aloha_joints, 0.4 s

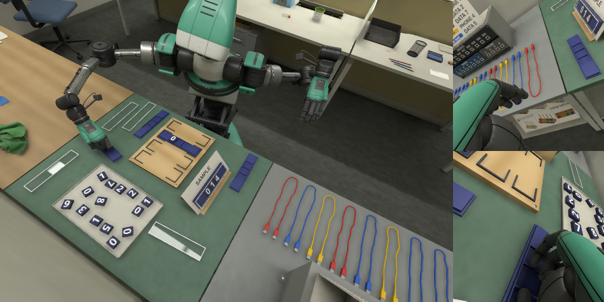R joints 116 71 -95 86 121 -66 -55, 592 -332 6, -1 0 -100, 45 90 0, 18, tips 17 22 107, 17 69 108, 6 43 69, -10 40 62, -21 39 56. L joints 131 123 -57 125 108 -100 6, 301 459 215, 0 0 -100, -100 0 0, 96, tips 15 12 123, 21 -106 124, 4 -106 125, -13 -107 122, -28 -104 102. Torso joints 85. Base. Camera 1047 261 821, -59 -8 -81, -25 96 9
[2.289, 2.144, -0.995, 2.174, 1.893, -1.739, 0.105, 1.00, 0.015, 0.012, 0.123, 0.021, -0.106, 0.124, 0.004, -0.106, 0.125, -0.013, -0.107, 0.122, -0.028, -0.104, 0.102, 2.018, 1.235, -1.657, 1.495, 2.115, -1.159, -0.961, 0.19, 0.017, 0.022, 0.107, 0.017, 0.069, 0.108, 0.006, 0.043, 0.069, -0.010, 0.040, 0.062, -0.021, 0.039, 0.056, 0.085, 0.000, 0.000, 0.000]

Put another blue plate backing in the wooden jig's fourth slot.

[2.289, 2.146, -1.000, 2.177, 1.891, -1.736, 0.104, 1.00, 0.015, 0.012, 0.123, 0.021, -0.106, 0.124, 0.004, -0.106, 0.125, -0.013, -0.107, 0.122, -0.028, -0.104, 0.102, 2.124, 1.266, -1.658, 1.692, 2.079, -1.176, -0.782, 0.04, 0.018, 0.032, 0.104, 0.019, 0.058, 0.104, 0.006, 0.043, 0.065, -0.010, 0.041, 0.057, -0.021, 0.040, 0.052, 0.086, 0.000, 0.000, 0.000]
